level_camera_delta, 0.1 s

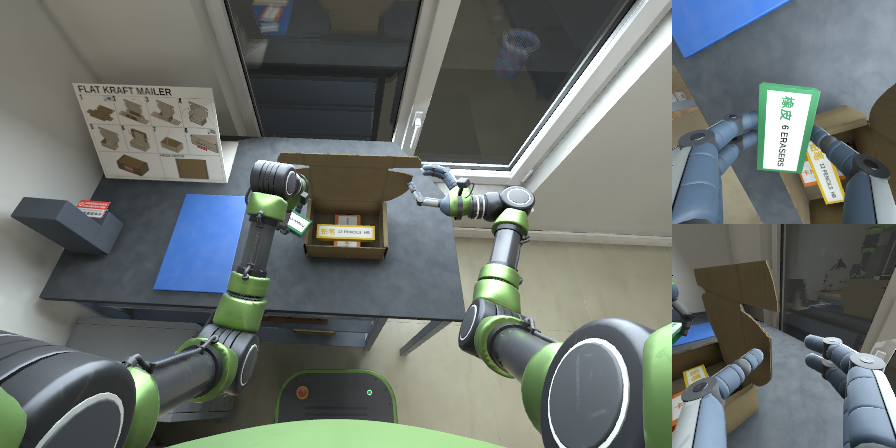R 226 683 531, -69 11 72, 70 -13 70, 46, tips 0 -32 146, 12 31 147, -12 31 147. L -123 746 444, -14 99 -7, 49 13 86, 50, tips 0 34 145, 12 -33 146, -12 -33 146. Base. Head 0 60. Camera 1699, 0 87 50, 100 0 0

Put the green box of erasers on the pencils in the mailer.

R500500500500500500501t500500500i500500500m500500500 L569494510507517489485t500492499i500507499m500507499 B500500500 E499500
